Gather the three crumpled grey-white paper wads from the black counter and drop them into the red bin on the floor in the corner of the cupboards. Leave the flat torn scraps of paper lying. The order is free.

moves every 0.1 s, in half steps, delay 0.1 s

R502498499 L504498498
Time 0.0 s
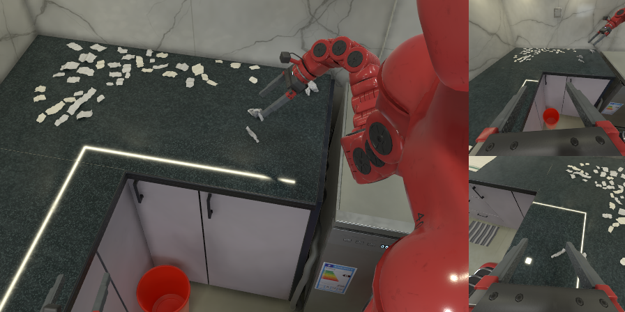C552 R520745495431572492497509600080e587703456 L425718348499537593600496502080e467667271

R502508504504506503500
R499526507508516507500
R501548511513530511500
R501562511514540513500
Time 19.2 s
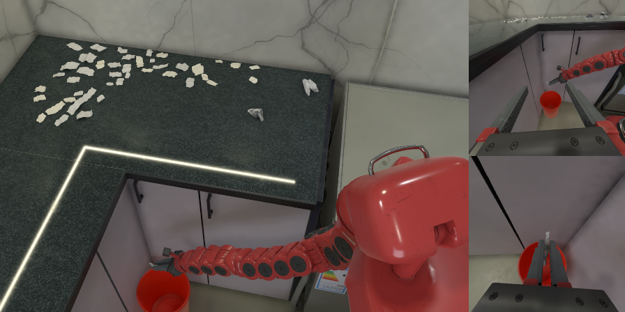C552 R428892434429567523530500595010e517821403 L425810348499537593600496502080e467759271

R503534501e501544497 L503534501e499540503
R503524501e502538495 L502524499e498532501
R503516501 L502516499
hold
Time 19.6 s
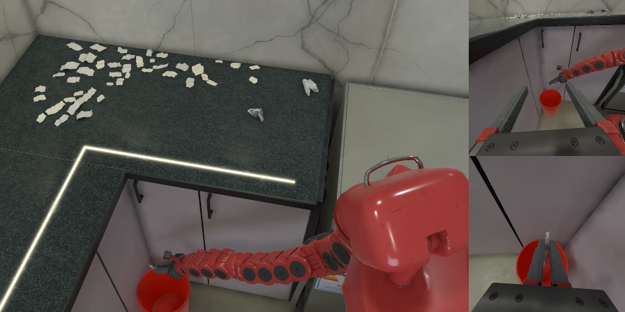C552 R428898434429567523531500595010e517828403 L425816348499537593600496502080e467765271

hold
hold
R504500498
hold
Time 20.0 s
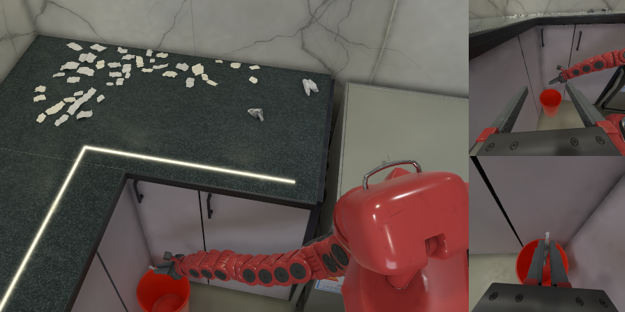C552 R428899434429567523531500595010e518829402 L425817348499537593600496502080e467766271

hold
R502498499500500500540
R502498499500500500540
R502498499500500500540
R503498501500500500540
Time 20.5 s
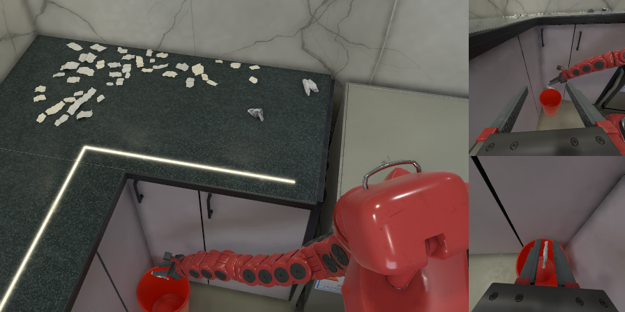C552 R428899434429567523531500595031e518829402 L425817348499537593600496502080e467767271

R503498501500500500540
R503498501500500500527
hold
hold
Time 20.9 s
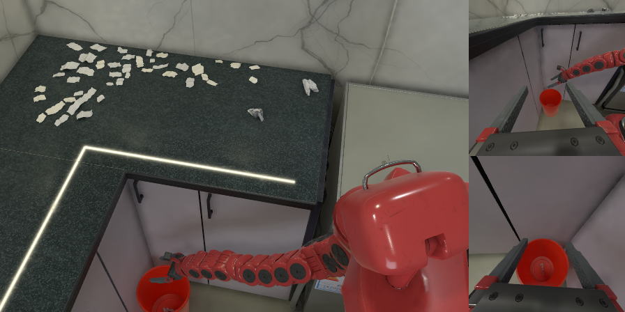C552 R428899434429567523531500595080e518829402 L425817348499537593600496502080e467767271

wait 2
R503494501 L503494501
R503484501e499488503 L503486501e498490501
R503468501e497472504 L503470501e498476501
R502450499e498456501 L503452501e498458501
R500436500e500446496 L502436499e498444501
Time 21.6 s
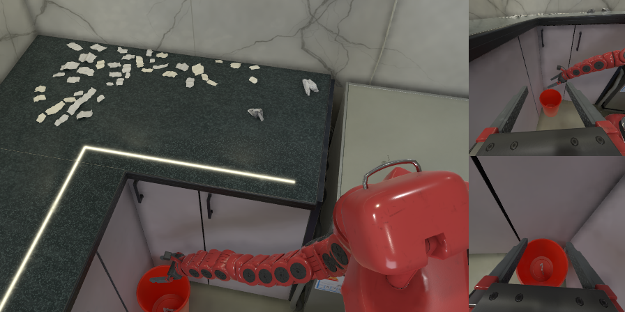C552 R428898434429567523531500595080e518828402 L425816348499537593600496502080e467765271

R502430499e500442496 L502428499e498436501
R503438501e499446498 L502436499e498444501
R501440502e498446501 L503442501e496448502
R501442502e497444504 L503444501e496448502
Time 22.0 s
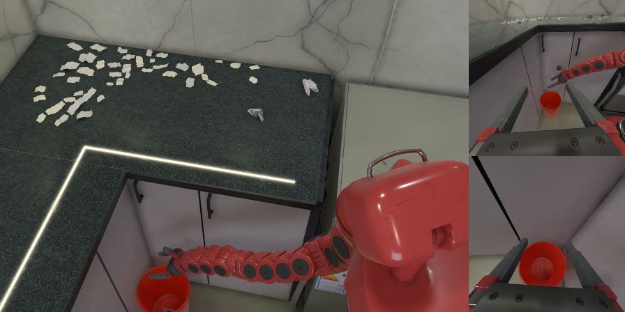C552 R428889434429567523531500595080e518820401 L425807348499537593600496502080e468756271

R501438502e497440504 L503440501e496444502
R503434501e499436503 L503436501e496440502
R503430501e499434503 L503432501e496438502
R502434499e499438503 L503436501e496440500
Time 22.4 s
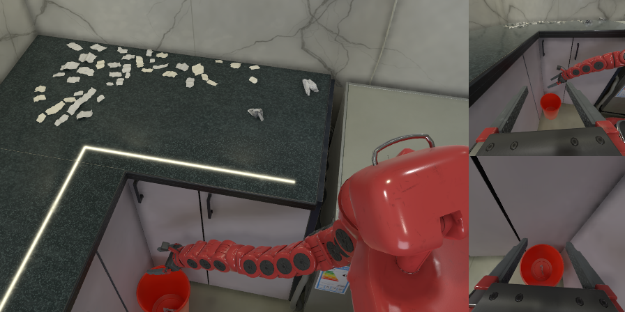C552 R428880434429567523531500595080e518811401 L425798348499537593600496502080e468748271

R503440501e497444504 L502442499e496446500
R503454501e497448511 L502454499e496456502
R501468502e495460512 L502468499e496472502
Le495484503
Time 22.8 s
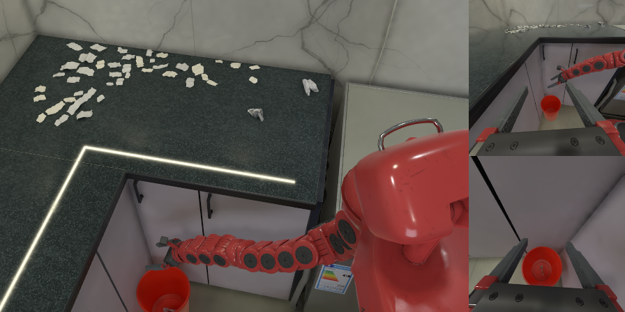C552 R428871434429567523531500595080e518802401 L425789348499537593600496502080e467739271

R502492499e497490506 Le496496502
hold
hold
L503496501
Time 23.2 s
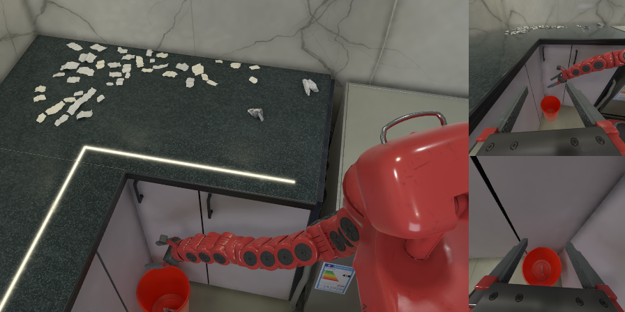C552 R428869434429567523531500595080e518800402 L425788348499537593600496502080e467737271

hold
R502494499
R498464501500502500500
R495428503503506501500
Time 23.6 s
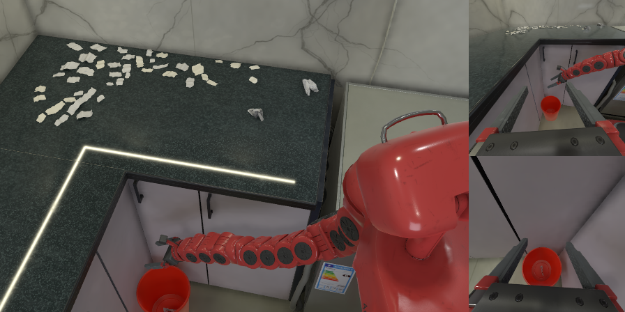C552 R428869434429567523531500595080e518799402 L425788348499537593600496502080e467737271

R497388506503508501500
R506362515504512500500
R515348515 L502498499
R519342515504510500500
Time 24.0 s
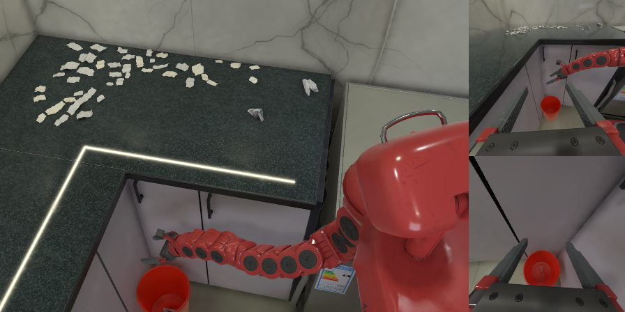C552 R427857434430566525533499594080e517796394 L425787348499537593600496502080e467737271

R525344514
R527344513504508500500
R533342514
R538344516503506501500
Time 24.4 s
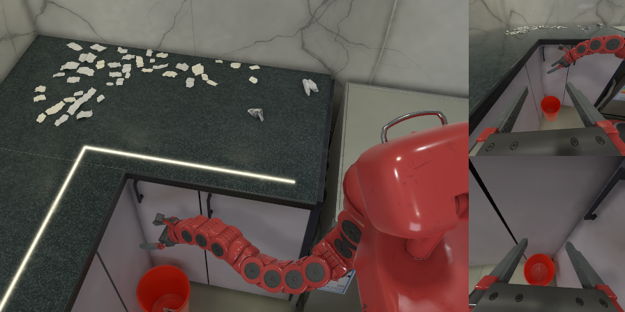C552 R430833436430566529536498593080e516787384 L425788348499537593600496502080e467737271

R541344517501506502500
R543348520501506502500
R547350525501506502500
R553352531501506502500
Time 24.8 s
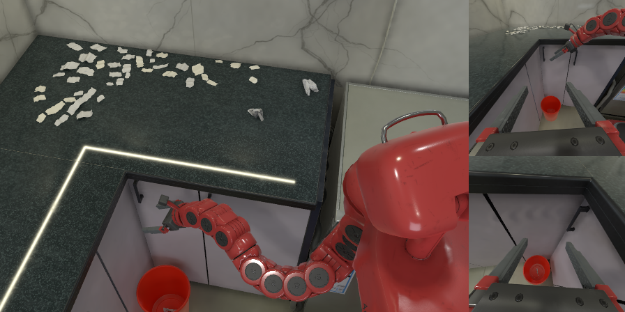C552 R436810438430564532539497592080e515776379 L425788348499537593600496502080e467737271

R561358542501506502500e478438523
R569364554499508503500
R578376570499510503500e479432545
R586396581496512502500e482424551
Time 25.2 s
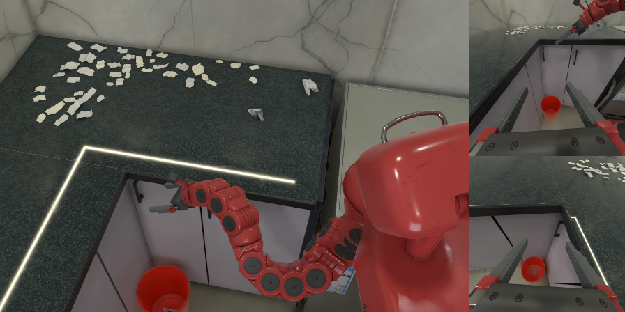C552 R444789444431563534542497591080e512766380 L425788348499537593600496502080e467737271

R594416595496514502500e485420560
R601438605496514500500
R606454614496514500500
R610466616496514500500
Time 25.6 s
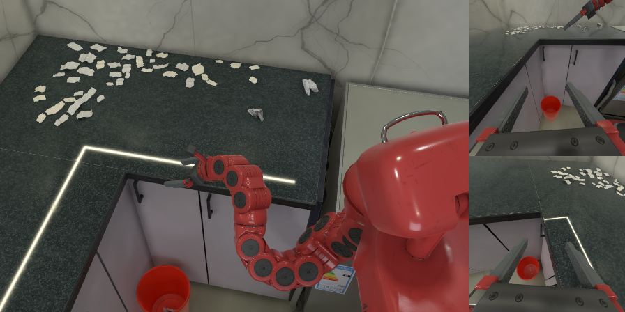C552 R457775457432563538547499588080e510756388 L425788348499537593600496502080e467737271

R613476619496516502500
R614484616496516502500
R614490616498514501500
R616496615497514499500
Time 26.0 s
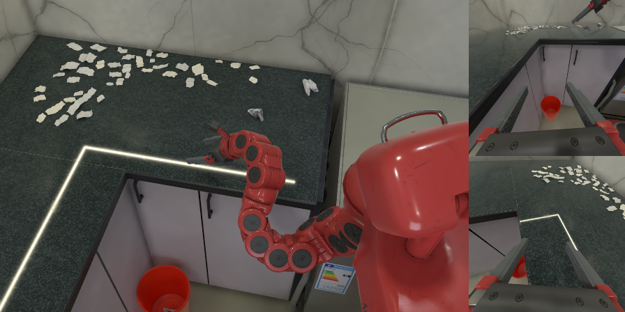C552 R473771474435563541554501584080e513752404 L425788348499537593600496502080e467737271

R618498614500514500500
R619500613500514500500
R622502610500514500500e572506600
R623504607500514500500e578508595
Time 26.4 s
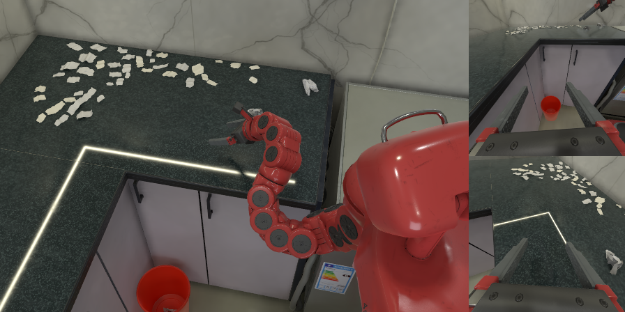C552 R490771492438564545560501580080e520751420 L425788348499537593600496502080e467737271

R624504604502514499500e582512594
R623506602502512499500e593518593
R618506594502510499500e594516586
R611504586502510499500e592514575
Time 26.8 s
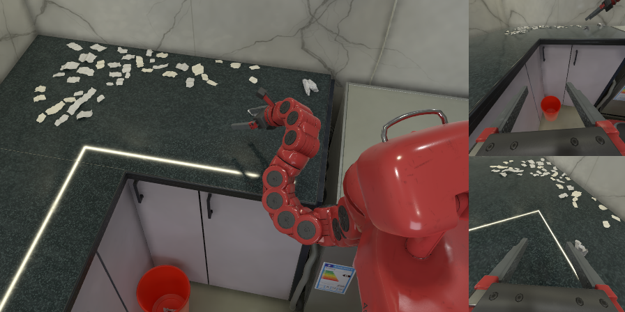C552 R508772508442564550565501576080e533752435 L425788348499537593600496502080e467737271

R596504569501508502500e578508558 Le495500503
R579502555501508502500e567510546
R556500536
R532498522
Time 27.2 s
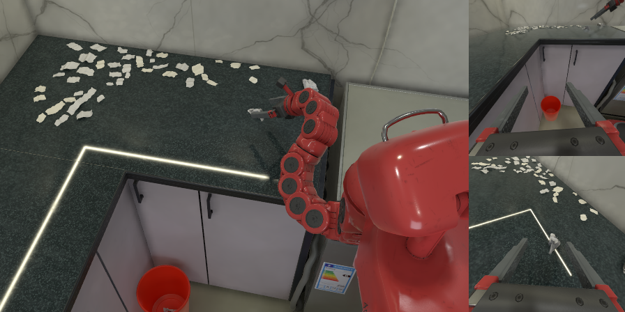C552 R524773520444564553569501572080e546754446 L425788348499537593600496502080e467737271

hold
hold
hold
hold
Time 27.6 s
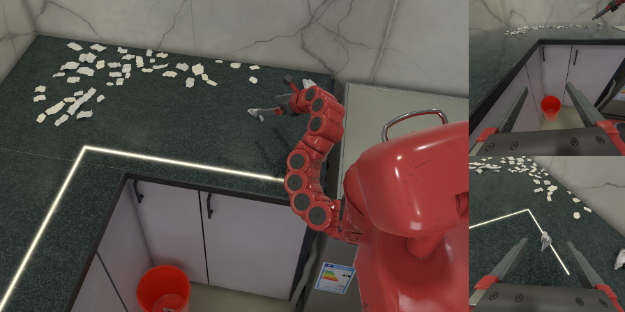C552 R527774523445564553570501572080e549754448 L425788348499537593600496502080e467736271

R489516513502500499500
R477534526e500528504 Le497502499
R467554536e505544509 Le497502499
R462562536
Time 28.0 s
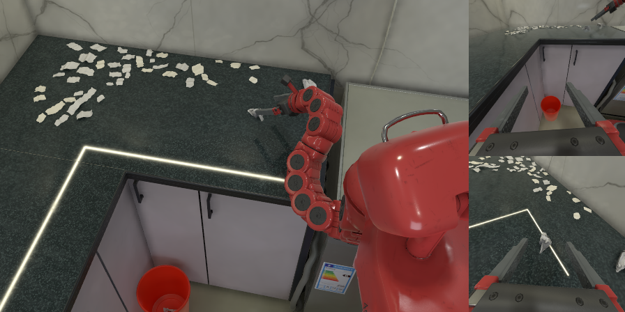C552 R526776525445564554570500571080e550756448 L425788348499537593600496502080e467736271

R470564532
R473558526
R483548518
R488538511
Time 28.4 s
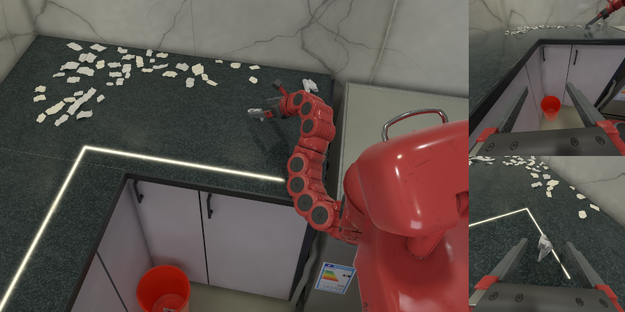C552 R520786531445564554570500572080e551762450 L425788348499538593600496502080e467736271

R494526506
hold
hold
hold
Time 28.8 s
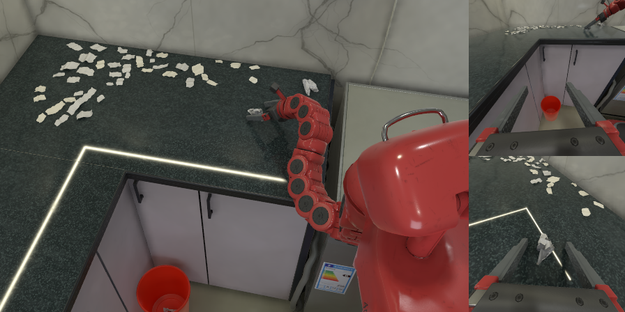C552 R519790532445564554570500572080e551764450 L425788348499538593600496502080e467736271

hold
hold
R501498497501500502460
R502498499501500502460
R502498499500500500460
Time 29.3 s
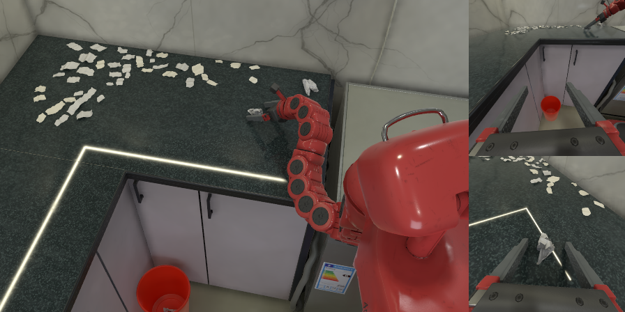C552 R519790532445564554570500572070e551765449 L425788348499537593600496502080e467736271

R502498499500500500461
hold
hold
R498486496
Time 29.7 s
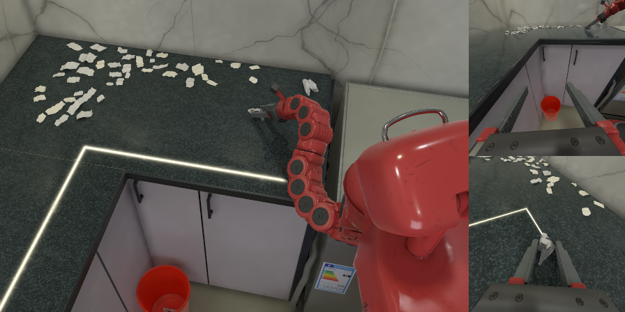C552 R519790532445563554570500572034e551765449 L425788348499537593600496502080e467736271

R494468492
R489448488
R484432483
R483428482
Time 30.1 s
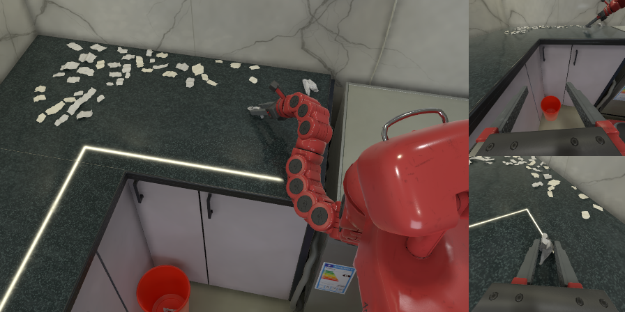C552 R518786531445563554570500572029e550763449 L425788348499537593600496502080e467736271

R483428482500500500493
R487442484
hold
R495478496
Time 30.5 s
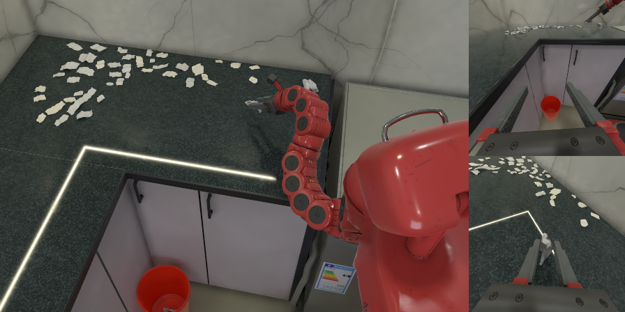C552 R516776528445563554570500571028e547757449 L425788348499537593600496502080e467736271

hold
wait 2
R502498499500500500505
hold
hold
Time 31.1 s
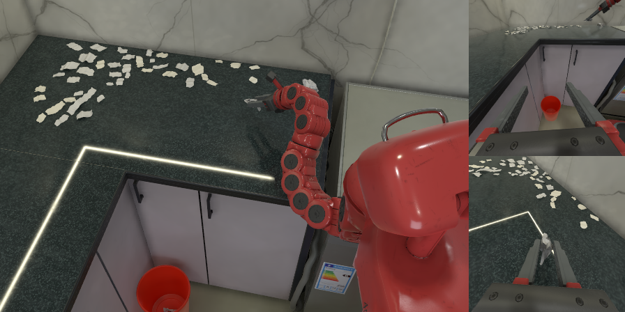C552 R515774528445564554570500571026e546756449 L425788348499537593600496502080e467736271

R477494474500498500509
R449492448501494502500
R422490417499492503500
R405490399498490501500
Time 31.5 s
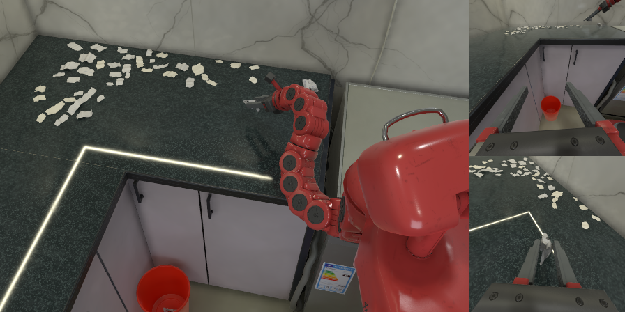C552 R513774525444563554569500572027e543756447 L425787348499538593600496502080e467736271

R397490387498490501509
R395488384498488501500e408490404
R396490381498488501500e410484396
R397490378498488501500
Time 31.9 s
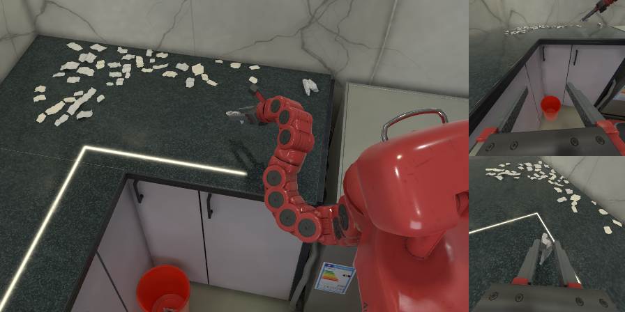C552 R498773510441563551566501575028e530756435 L425788348499537593600496502080e467736271

R397494376498488501500
R399494375498486501509
R403496373498486501500e443494390
R402500371498484501500e451496388
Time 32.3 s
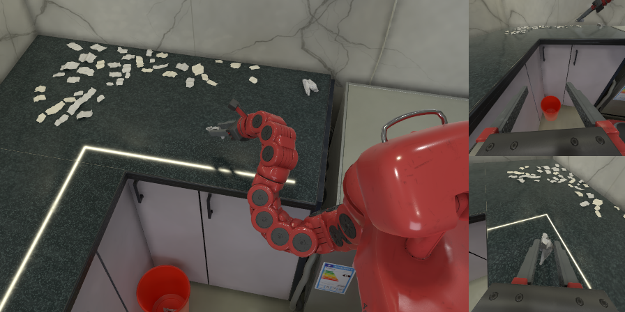C552 R483772492437562547561502579029e519754419 L425788348499537593600496502080e467736271

R405504369498486501500
R408508370501486502500
R408514370501484502500
R411524371502484499500
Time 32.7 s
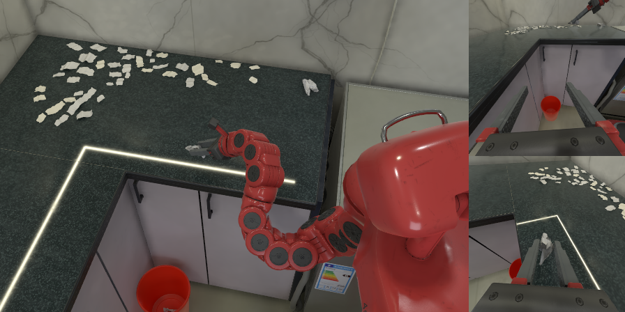C552 R468772472434562541555503584029e512754402 L425788348499537593600496502080e467736271

R414540373502484499500
R418552380502484499500e505542407
R424572391502484499500e514560424
R430590403501486497500e521566437
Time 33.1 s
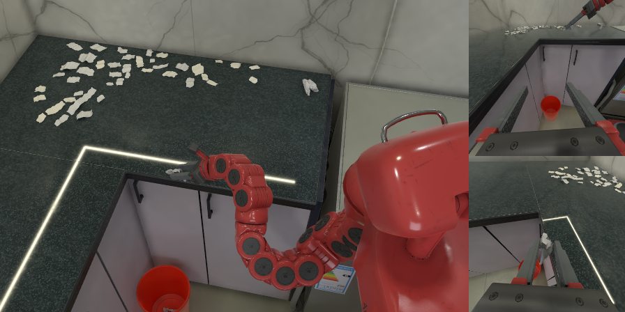C552 R455777453431563536547502588030e511757386 L425788348499537593600496502080e467736271

R439610419501488497500e526570450
R445624434501488497500e529572464
R451636447501490497500e527576479
R458642459501490497500e525574491
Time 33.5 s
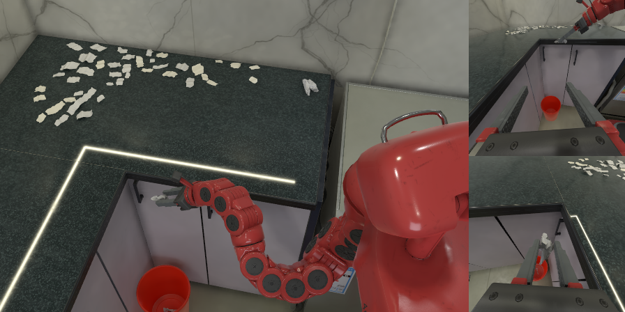C552 R444793440430564532541500591030e514767378 L425788348499537593600496502080e467736271

R465644469499492498500e525574500
R469648476499492498500
R473648483499492498500
R477652487499492498500
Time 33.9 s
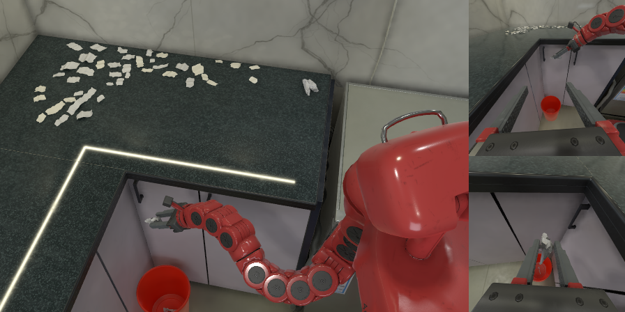C552 R437814434430565529537498593030e517778377 L425788348499537593600496502080e467736271

R481654490499492498500
R484654495499494498500
R487654498496494497500
R492652498496494497500
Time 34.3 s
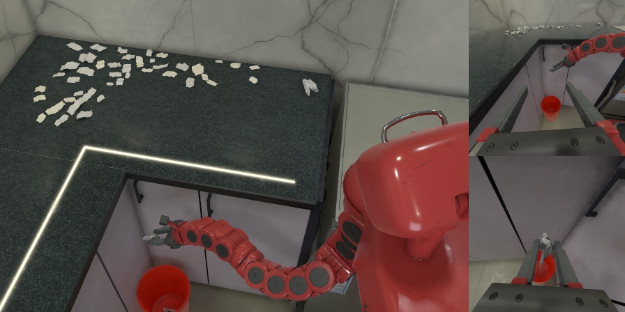C552 R433837432430566526533497594030e519789382 L425788348499537593600496502080e467736271

R496646497496494497500
R501636497496494497500
R504614500496494497500
R509592504496496497500
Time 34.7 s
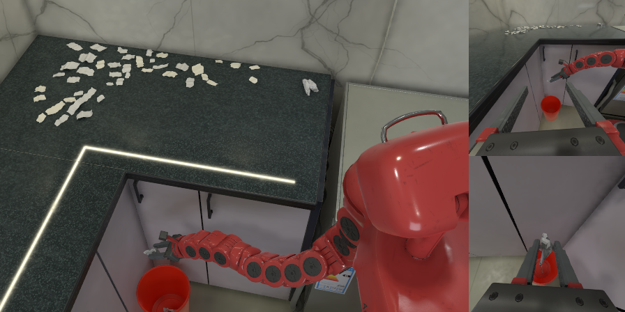C552 R430860431431568524530498595030e520798391 L425788348499537593600496502080e467736271

R510562506
hold
R507514505
hold
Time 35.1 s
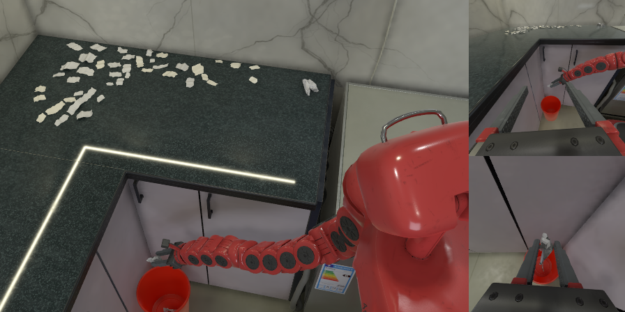C552 R431872431431569521528499596030e519801399 L425788348499537593600496502080e467736271

hold
hold
hold
hold
R501496502
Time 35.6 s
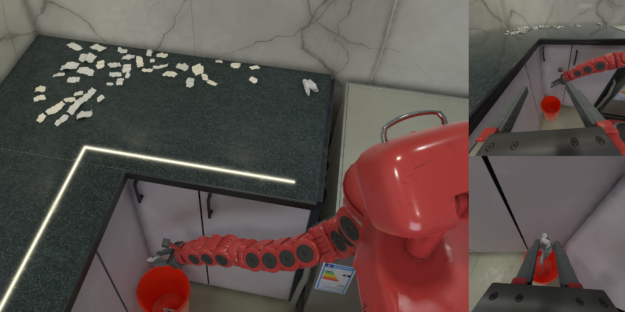C552 R431873432431569522529499596030e519801400 L425788348499537593600496502080e467736271

hold
hold
R503496501
hold
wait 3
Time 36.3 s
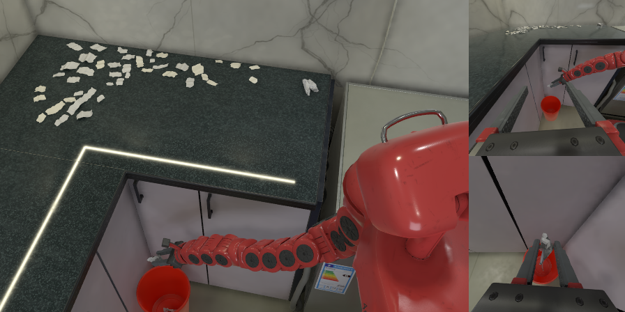C552 R431872432431569521529499596030e519800401 L425788348499537593600496502080e467736271

R503504501e497506504 L503504501e500514500
R503518501e497522504 L503518501e500526500
R503536501e497538504 L503536501e500544500
R503554501e496550509 L503554501e496558502
R500560500e494554510 L503560501e498562501
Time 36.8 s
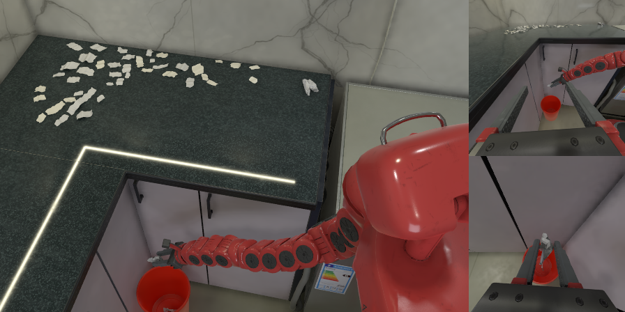C552 R431875432431569522529499596030e519803401 L425790348499537593600496502080e467739271

R502558499e495550512 L503558501e496560502
R504556498e497552506 L503554501e496558502
R504550498e498552501 L503550501e496554502
R502546499e498550501 L503546501e496552502
